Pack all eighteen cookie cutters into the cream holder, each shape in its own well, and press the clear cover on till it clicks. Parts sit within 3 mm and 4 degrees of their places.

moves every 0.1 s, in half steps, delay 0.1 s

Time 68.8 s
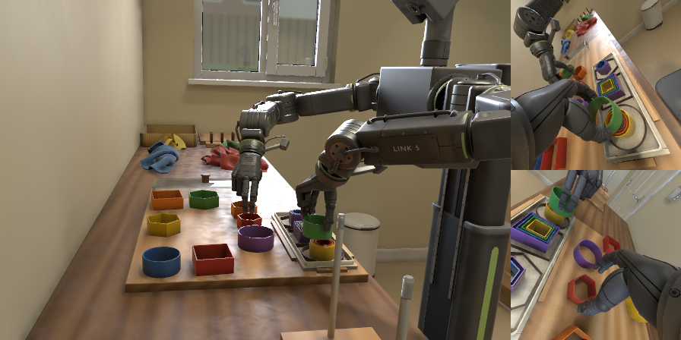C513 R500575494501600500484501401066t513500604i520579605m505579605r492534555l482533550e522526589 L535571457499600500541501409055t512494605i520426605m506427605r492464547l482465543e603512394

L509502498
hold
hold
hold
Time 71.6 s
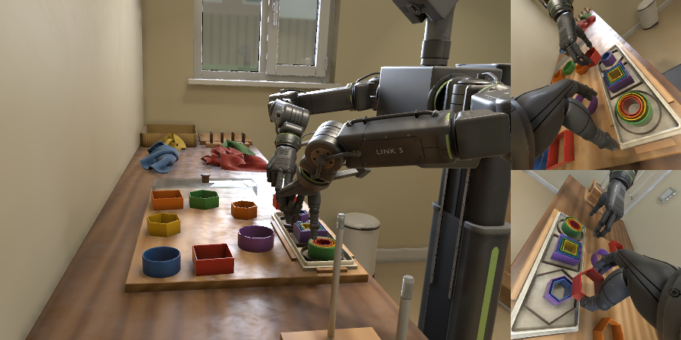C513 R522571501499600500471500404048t513509605i520569605m506569605r492534548l482534543e524525598 L523572451500600500537500407081t512508604i520413605m506413606r492466555l482467547e596512396

R546506514 L354496466500512502500l501500501
Rr500501499 L356502467500512502500l501500502
L365508469500510502500e376518571
R505500503 L379514473500510502500
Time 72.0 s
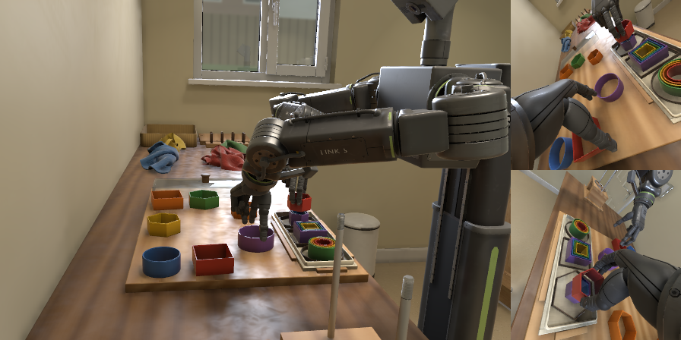C513 R529572503500600500465500406048t513509605i520569605m505569605r492535548l482535543e525528599 L500571445500600500531500405081t512509604i520413605m506413605r492466555l482467549e577513403

L407518478498510501500
L434518485498508501500
L463512492
L482508497
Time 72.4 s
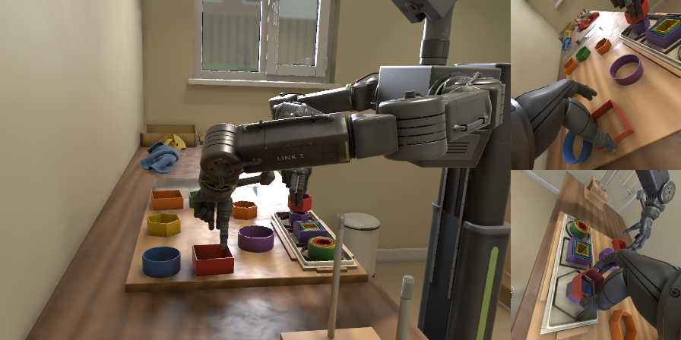C513 R529572503500600500465500406048t513509605i520569605m505569605r492535547l482535543e525528599 L485574442501600500525500403081t512509604i520413605m506413605r492466555l482467550e561517414

L494502499
hold
hold
hold
R500502500498500500500 L500516502
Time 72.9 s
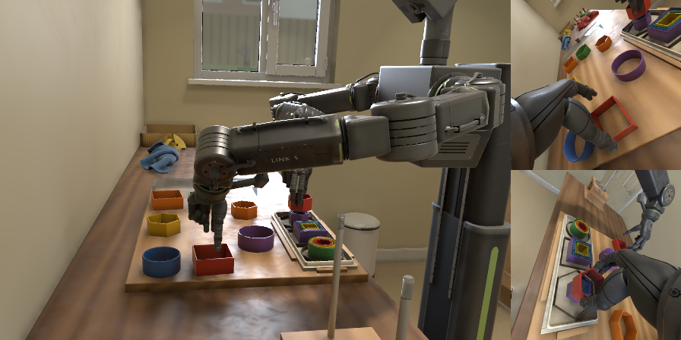C513 R530572503500600500465500406048t513509605i520569605m505569605r492535547l482535543e525528599 L483575441500600500525500403081t512509604i520413605m506413605r492466555l482467550e559517416

R500508498 L500532502500502500500
R500514498 L500544502
R500522500 L500544500t500494501i500503500m500502500
R500528500 L502534500t500488501i500508500m500508500
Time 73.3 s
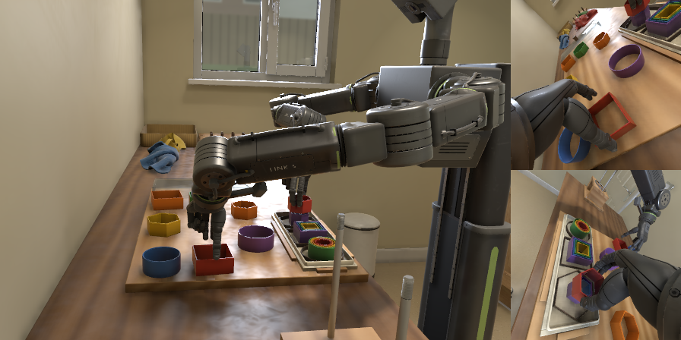C513 R529573502500600499465500406048t513509605i520569605m505569605r492535547l482535543e525528599 L482580441500600500524500403081t512509604i520413605m506413605r492466555l482467550e558520418

R501534502 L502522500t500487501i500512500m500512500
R503534503 L503510503500500502500t500495500i500510500m500512500
R503532503 Lt500499500i500501500m500499500
R503526503 L504504501t501492501i499501501m500499500r500500499
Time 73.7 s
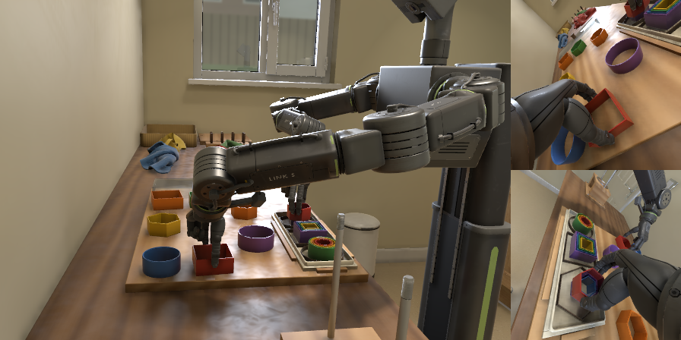C513 R529579503500600499465500406048t513509605i520569605m505569605r492535547l482535543e526531599 L482583441500600500524500403067t512502604i520422605m506422605r492466555l482467550e557522419

R501520502t500510499i500495499m500496499r500501500 Lt501486501i499502501m499500500r500500497l500500498
R501514502t500503500i500498500m500499500 Li499505501m499504500
R501510502t500499500i500501500m500501500r500499500 L502498500t500488501i500508501m500507500
Rt500499500i500501500m500501500r500499500 L501490502r500500498l501500498
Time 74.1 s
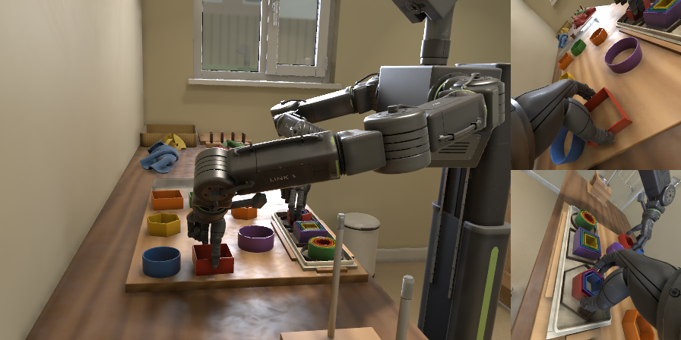C513 R529582503500600499465500406049t512508605i520570605m506570605r492536547l482535543e527534600 L482583441500600500524500403066t512498605i520420605m505420605r492467553l482467548e557522419

R500500500t500498500i500502500m500502500 L501478502r500500498
R502490500t500498500i500502500m500502500 L502458500t501488500r500500498l500500498e497476495
R502478500t500494500i500506500m500505500r500500501l500500501e493482496 L507442504t501487500r500500498l500500498
R503460503m500505500r500498502l501498502 L523440516
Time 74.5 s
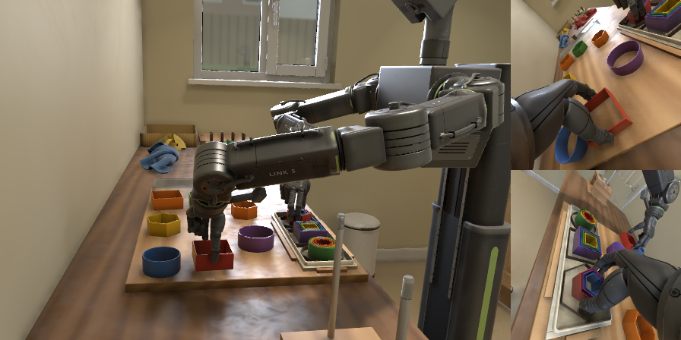C513 R529582503500600499465500406054t512506605i520572605m506572605r492535547l482535543e527534600 L482580441500600500524500403066t512499605i520421606m506421606r492467551l482467546e558521418

R499448504500502500500r500499505l500498504 L543450532500502500500r500500498l500500498
R477450511500508500500t500499500l500499503 L571462551500504500500
R449462520500518500500t500498500i500503500m500503500r500500503l500500502 L592468567
R413472531500528500500t500492500i500508500m500508500r500500502l500500501 L608474577502504499500e569478448
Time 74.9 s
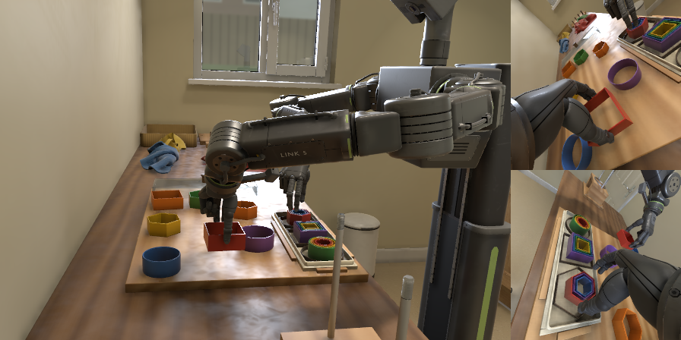C513 R527575503500600499463499407063t512501605i520577605m506577605r492534552l482533547e526530600 L489572446499600499523499403066t512499605i520421606m506421606r492467549l482467544e563516413

R388480541500534500500t500488499i500510500m500513500l500500501 L615480583502506499500r499499499l500499499e565480455
R370484547500538502500r500500502l500500501 L618488586e557480463
R361488549500538502500i500505499r500500502l501500503 L618492588502506499500
R359492550500540502500 L618496586502506499500
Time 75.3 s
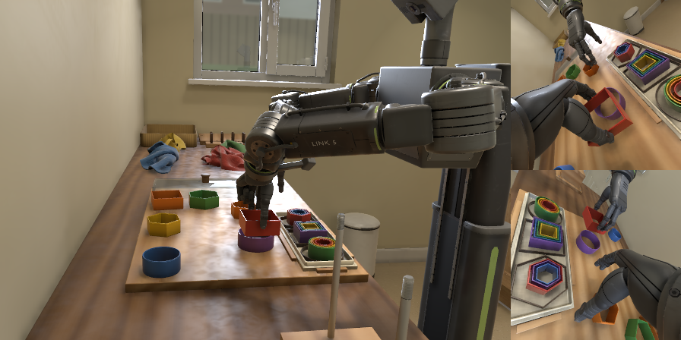C513 R510572509501600499447500415081t512490603i520587605m506589605r492534554l482533548e527526604 L506569459499600499521499402066t512499605i520421606m506421606r491466548l482466543e574512405

R358494552500540502500 L619502584r500499500l500499500
R358496552501540502500e497488497 L610506580502506499500
R358498552501540502500e493490488 L599510573
R358500552501542502500e489490479 L578512557500506498500
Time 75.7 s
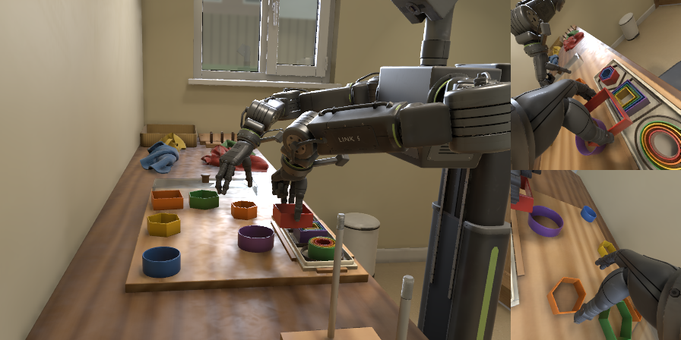C513 R487571517500600499430500429081t512490603i520590604m506590605r492534555l483533550e527525606 L524570472499600500518500402066t512499605i520421606m506421606r491465548l482465543e581511401

R358504552500542502500e485494469 L559512542r500499499
R359506550500542502500 L537510526
R361508549500540502500
R371508545501540502500
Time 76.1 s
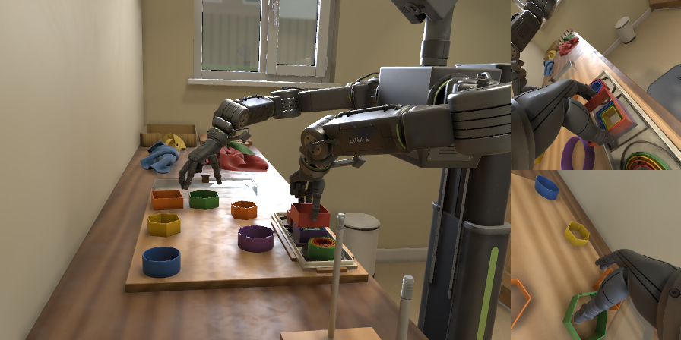C513 R464572525501600499416500446081t512489603i520590604m506590605r492534555l483533550e525523602 L533572478499600499516500401066t512499605i520421606m506421606r492464547l482465543e582511400

R384512542501540502500
R409514534501536502500
R433514526501530502500
R461510515501520502500
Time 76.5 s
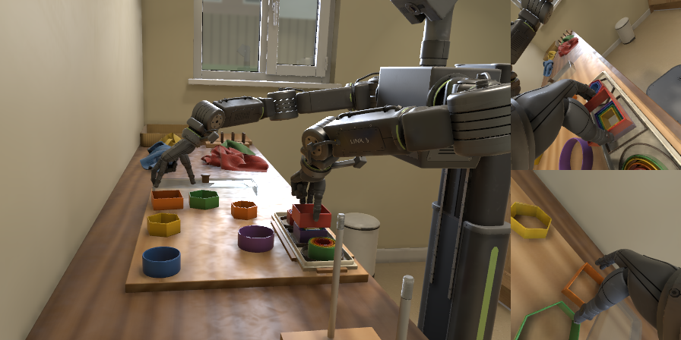C513 R446574531501600499406501465081t512489603i520590604m506590605r492534555l483533550e522524594 L533572478500600500516500401066t512499605i520421606m506421606r492464547l482465543e582511400

R482504508
hold
hold
hold
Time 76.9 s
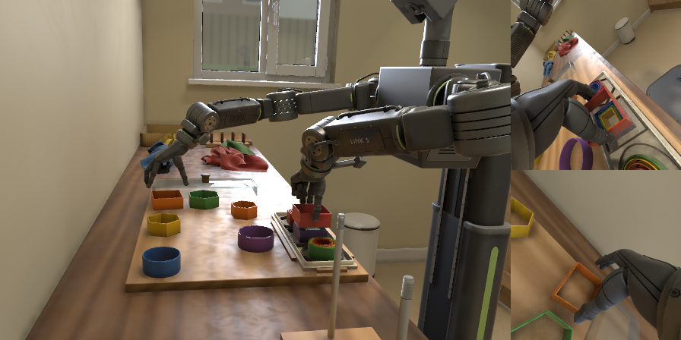C513 R442575533500600500404500471081t512489603i520590604m506590605r492534555l483533550e522524590 L533572478500600500516500401066t512499605i520421606m506421606r492464547l482465543e582511400

hold
R502514500500498502500 L501502502
R500530500 L501506502
R500542500 L502514500
R502544500500498500500 L502520500
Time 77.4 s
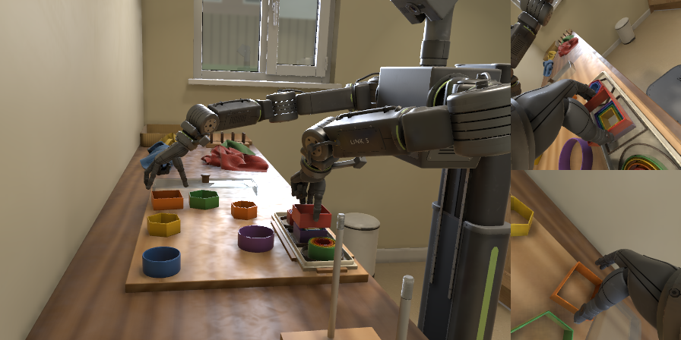C513 R442576533499600500404499471081t512489603i520590604m506590605r492534555l483533550e522525589 L533573478500600500516500401066t512499605i520421606m506421606r492464547l482465543e582512400

R502534500 L502526500
R501522502t500507501i500497501m500497500 L502532500
Rt500510501i500492501m500491500 L502534500
Ri500489501m500488500 L501532502
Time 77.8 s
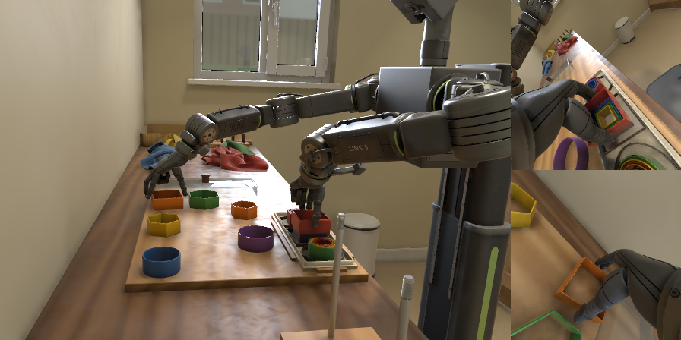C513 R442583533500600500405500470081t512491603i520589604m506589605r492534555l483533550e522528588 L533577478500600500516500401066t512499605i520421606m506421606r492464547l482465543e581513401

Rt500502500i500499500m500495500 L501526502
Rt500506501i499499500m499500500 L501518502t501491500i499505500m500504500
Rt500511502i499497502m500498501r500500499l500500499 L502512500t500497500i500502500m500501500
Rt500516502i499493502m500494501r500500497l500500498 L502508500t500501500i500499500m500499500
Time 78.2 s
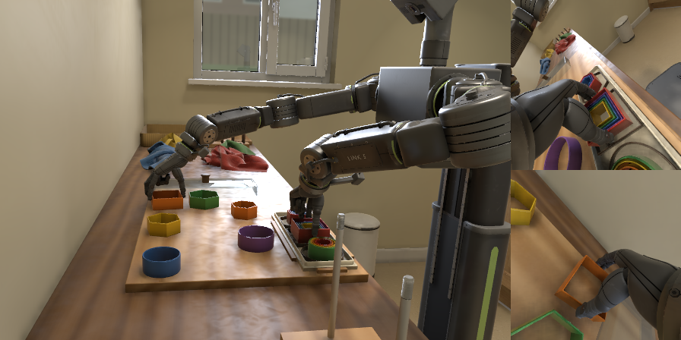C513 R442583533500600500405500470077t513495604i520585605m506584605r492534555l483533550e522528588 L533581478500600500516500401066t512499605i520421606m506420606r492464547l482465543e580515401

Ri500492502 L502506500t500501500i500498500m500498500
Rt501513501m500493500l500500498 Lt500501500i500498500m500498500
R504490501m500493500r500500498l500500498 Lt500502500i500498500m500497500
R504476501r500500498 L501498502t500506500i500496500m500495500r500501501l500500501
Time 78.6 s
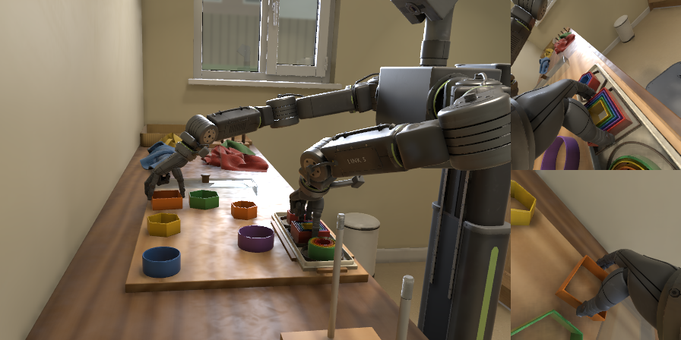C513 R442583533500600500405500470075t512497605i520585605m505584605r492534553l482533548e522528588 L533582478500600500516500401070t512501604i520419605m506419606r492464547l482465543e580516401

R504446501t500514501r500500498l501500498e494470507 L503488503m500496500r500502503l500500502e498490501
R506422500r499500498 L503476503r500501505l501502504
R523426489 L504460501i500499500l501503504
R548446475500502500500r500501498l500500498 L498448500500498500500r500500502l501501504
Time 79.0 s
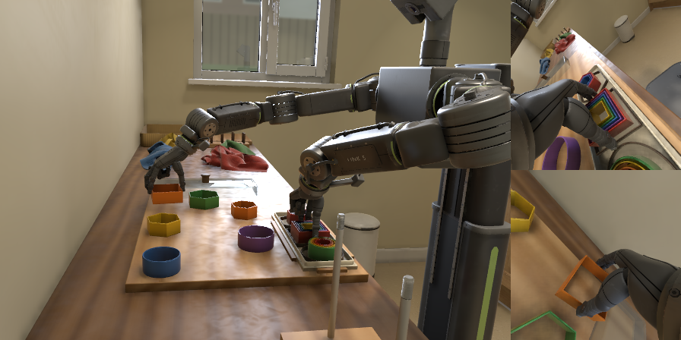C513 R442577533499600500405499470075t512497604i520585605m506584605r492533550l483533546e522525589 L533581478500600500516500401080t512507604i520415605m506414606r492466550l482465545e580515401

R577466458500504500500 L480452489500490500500r500500502l500500503
R599478445 L457462476500480500500t500502500i500499500m500498500l500500502
R612486436500504500500 L428472459500468500500r500500502
R619490432500506500500r499501499l500501499 L405480444500462500500r500500502e486488505
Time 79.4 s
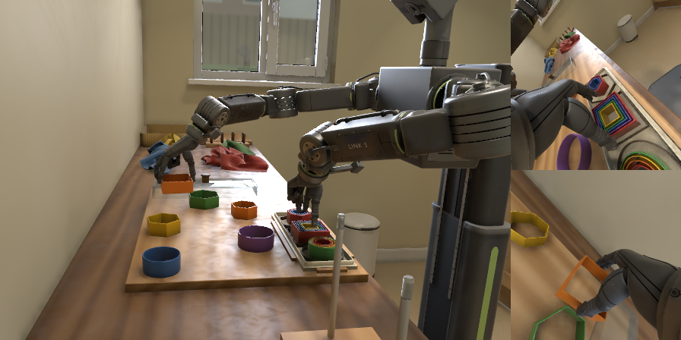C513 R452570527499600500404499471075t512497604i520585605m506584605r492534548l482533544e522522593 L531574477500600500521500402081t512507604i520413605m506414606r492466553l482467549e581512401

R621492430e497496489 L390484437500458500500
R622492428499506498500e491478477 L383488433500456502500
R622494428e488456468 L381492432500454502500r500500501
R624498429500504498500e485436455 L381494432500454502500
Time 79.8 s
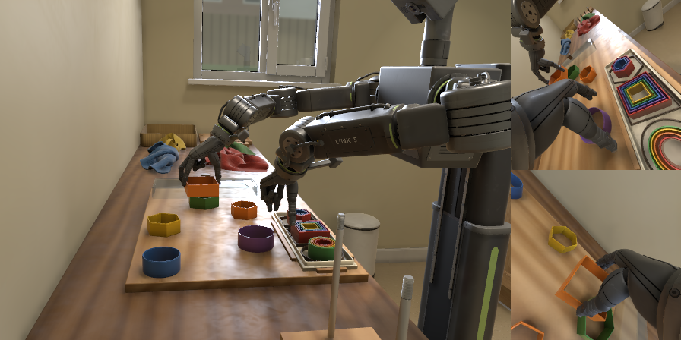C513 R470568516498600500403498474075t512497604i520585605m506584605r491535548l482534543e522521593 L514572468501600500541500409081t512509604i520413605m506412606r492466555l482467550e579511402

R623498431500504498500e484424442 L381496432500454502500
R623500431500506498500e488418427 L381498432498454501500
R623502432e493412414 L379500432498452501500
R623504432500506498500e501410401 L379502432498452501500
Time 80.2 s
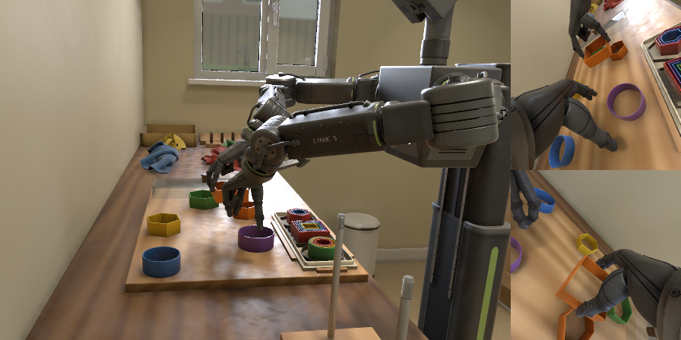C513 R489568504499600499403499476075t512497604i520585605m506584605r491535548l482534543e520511585 L495571457501600501562500422081t512509604i520413605m506412606r492466555l482467550e573510405

R622504434e511412387 L379504432499454504500
R622506434500506498500e522416375 L383508433499454504500
R622506434e528436375 L390510439497454503500
R620510436502506500500e526476385 L402512446497454503500
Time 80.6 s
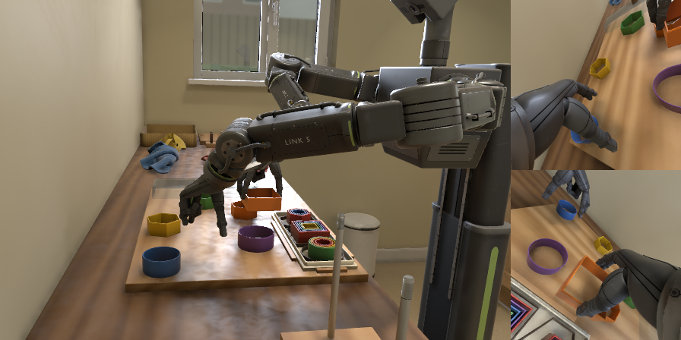C513 R508569493499600499402499479075t512497604i520585605m506584605r491535548l482534543e520497568 L476572445501600501580500440081t512509604i520413605m506412606r492466555l482467550e563512412

R611510440e522512400 L422512457497458503500
R599512445500506500500e523516411 L442512469497466503500
R581512457e526506424 L465510483498478501500
R562510468e524500440 L484506492498488501500
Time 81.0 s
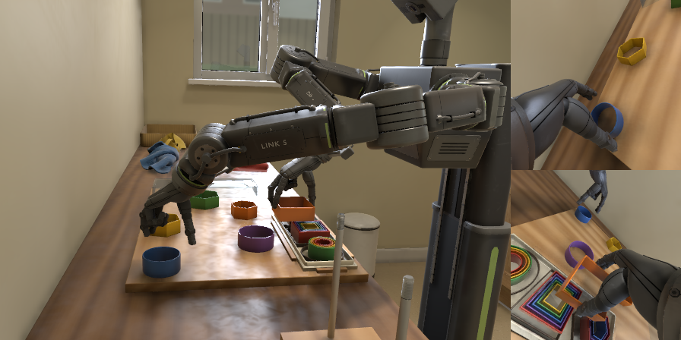C513 R526570483499600500402499482075t512497604i520585605m506584605r491535548l482534543e524494551 L462574438501600501592500460081t512509604i520413605m506412606r492466555l482467550e555514420

R538508481e519496459
R521504491e509498480
hold
hold
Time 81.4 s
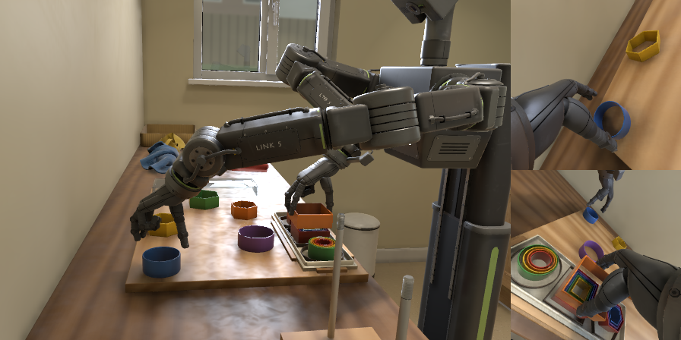C513 R533572478499600500401499483075t512497604i520585605m506584605r491535548l482534543e528494543 L460575436500600500593500465081t512509604i520413605m506412606r492466555l482467550e553514422

hold
R501498502
hold
R501500502500502500500 L503504503
R501504504498502500500 L503518503
R501510504 L503532503
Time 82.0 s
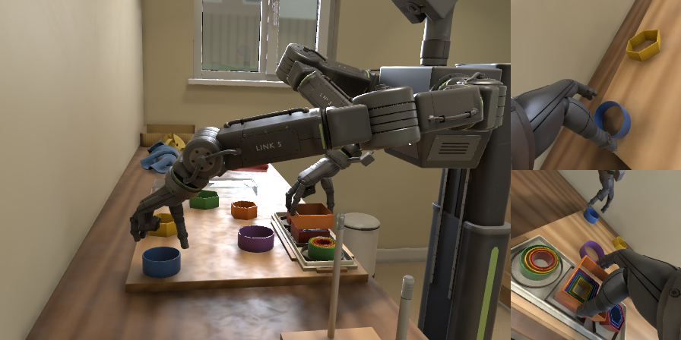C513 R534572478499600500401499484075t512497604i520585605m506584605r491535548l482534543e528494543 L460575436500600500594500465081t512509604i520413605m506412606r492466555l482467550e553514422

R499516504498502500500 L503540503
R499524504 L503538505t500492501i500505501m499505500
R501530502e494532499 L501528502t500487501i500511501m499510500
R501532502 Lt500487501i500510500m500511500
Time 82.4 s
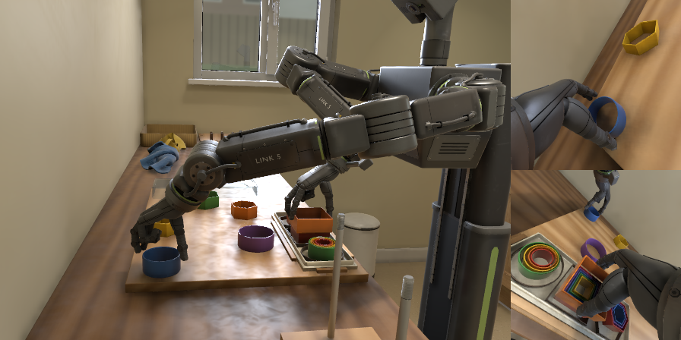C513 R533575478500600499401500485075t512497604i520585605m506584605r491535548l482534543e527495543 L460581436500600500594500465076t513505605i520417606m505415606r492466555l482467550e553518423

R501532502 L503506503t500497500m500510500
R501530502 Lt500503500i500493499m500500499
R503524503 Lt500495500i499498500m500501499
R501516502t501507501i500496501m500497500 Lt501488501i499501501m500502500r500500498l500500499
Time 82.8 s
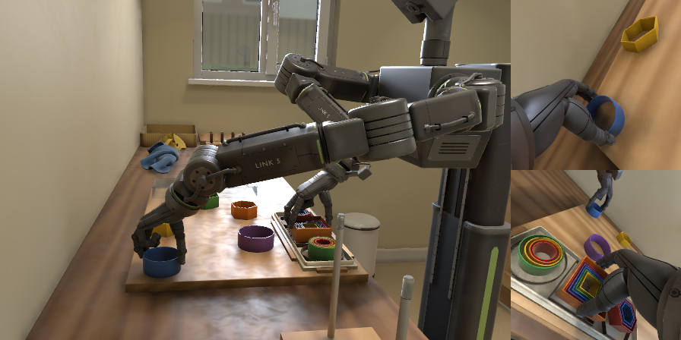C513 R533580478500600499401500485075t512497604i520585605m506584605r491535548l482534543e527500542 L460583436500600500593500464069t513502605i520418606m505422605r492466555l482467550e552519424

R501510502t500501500i500499500m500499500 Lt500486500i499507500m500506500l501500498
R501506502t500499500i500501500m500501500 L503492503t500489500i500505500m500508500r500500497
Rt500499500i500502500m500502500 L501484502i500505500m500509500l501499498
Rt500498500i500502499m500503500 L501466502r500500498l501500498
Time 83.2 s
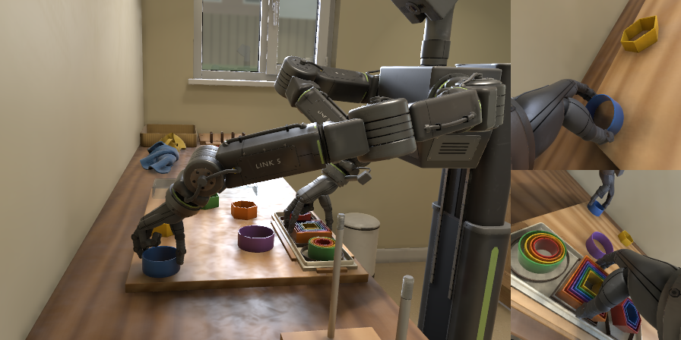C513 R533582478500600499401499485079t512495604i520586605m506585605r491535548l482534543e527502542 L460583436500600500594500465064t513498605i520421606m505421605r492466553l483467548e553519424

Rt500498500i500502499m500503500 L503446503r500500498l500500498
R501494502t500494499m500503500r500499502l500499503 L517440506t500488501r500500498l500500498
R503486503i500503499r500499505 L542446513500504500500
R503470503t501497499i499504498l500501504e499494506 L576458519500506500500r500500498l500500498e555454440
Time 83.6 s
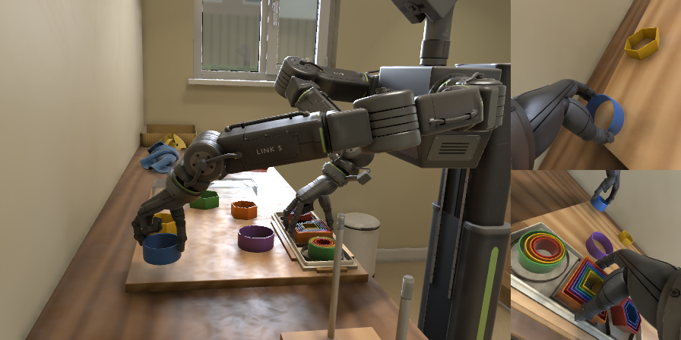C513 R533582478500600499401499485081t512490603i520586605m506589605r491534549l482533545e527502542 L460576436500600500594500465064t513498605i520421606m505422605r492466551l482467545e554516422

R504452501t501500500i500503499l500500504e502466507 L608468528500510500500e577450427
R493446511r500500502 L632474534500512500500
R476452529500496500500r500500502l501499502e486468546 L647480540500514498500r500499498l500499499
R451464553500494500500t500507502i500495501m500495500r500500503e471490581 L651484541500514498500
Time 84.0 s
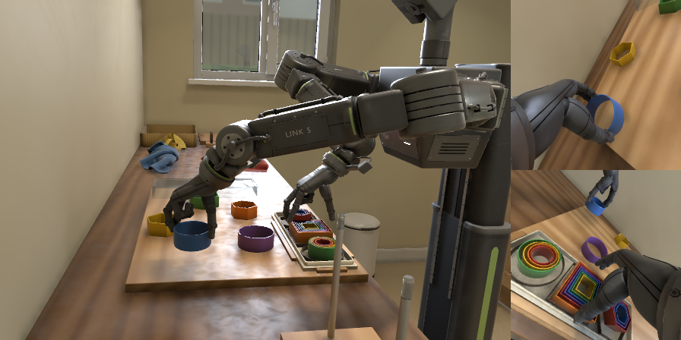C513 R533575479499600499401499485081t513489603i520588605m506589605r491534553l482533549e527498543 L476570440499600499592501460064t513498605i520421606m505422605r492466549l482467544e565508411

R428474579500494500500i500495501e465500611 L650490543502514499500
R409482596500494500500i500496500m500495500l500500501 L650494543502514499500
R403488605502492500500t500505501i500503499m499500500 L653496541503514497500
R400494606502492500500t500509501i500502499m500498500r500500498l500500499 L653498541501514496500t500489500r499499499l500499500
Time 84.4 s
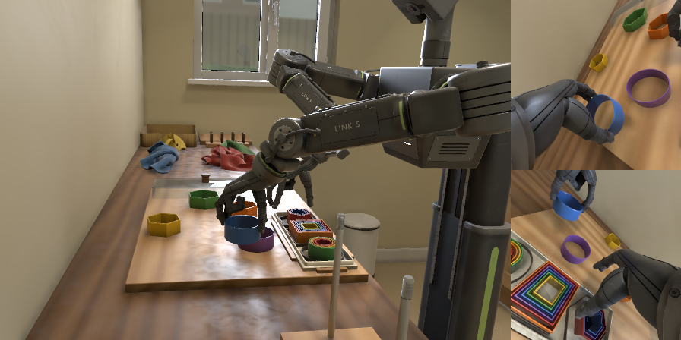C513 R521571491500600499402500481074t513495605i520580607m506584605r491534556l482533550e522496558 L500569446498600499588501453064t513498605i520421606m505422605r492465548l482466543e581505401

R400500606502492500500t500500499i500503499m500499500r500499500l501500500e496492629 L653502539501514496500e603514471
R403506603500492500500t500501500i500504499m500497500r500500499l501500500e503498616 L647506538500514498500
R411512597500492500500t500495499i500503498m500499500r500500501l500500501e508500605 L635510537500514498500
R427516582500492500500i500501499m500501500 L614512531500512498500
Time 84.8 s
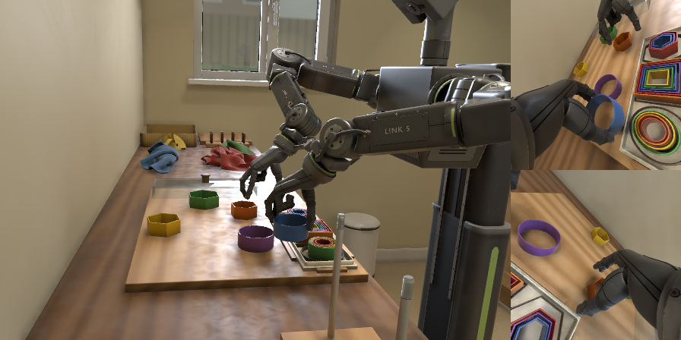C513 R505572507500600499403500476071t513498605i520581607m505582605r492534555l483533550e521495579 L523569452499600499585501447064t513498605i520421606m505422605r491465547l482465543e598507395

R442516564502494500500i500501499m500501500 L589514525500510498500
R462514542502496500500i500500499 L560512517500508498500
R479510524i501504498 L534508511
R493504511500498500500i500500499
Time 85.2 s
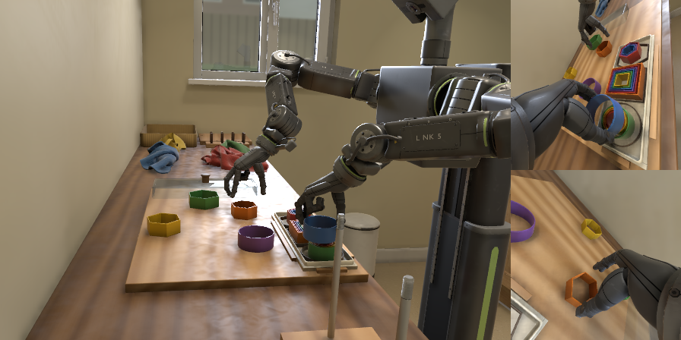C513 R496574516500600500404500473072t513496604i519578607m505583605r492534556l482533550e522496591 L536571455499600500582501443064t513498605i520421606m505422605r491465547l482465543e610510394

R499500506i501505498
Ri500501499
Ri501506498
Ri500506498
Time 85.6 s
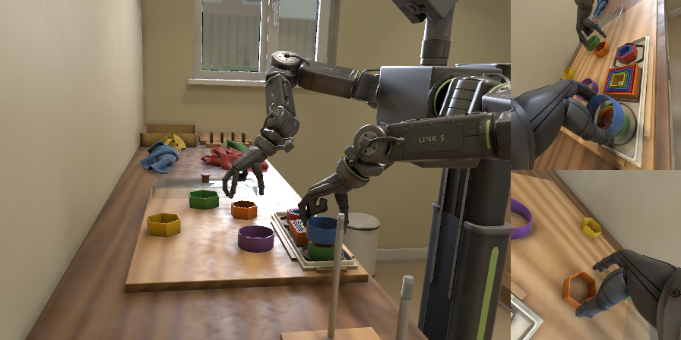C513 R496575517500600500404500472072t513496604i519577608m505583605r492534556l482533550e522496592 L537572456499600500582500442064t513498605i520421606m505422605r491465547l482465543e611511394

R502508500 L502502500498500501500
R500524500i500501499 L505506497493500502500
R500538500i501504498 L507512498491500504500
R500544500 L506518500
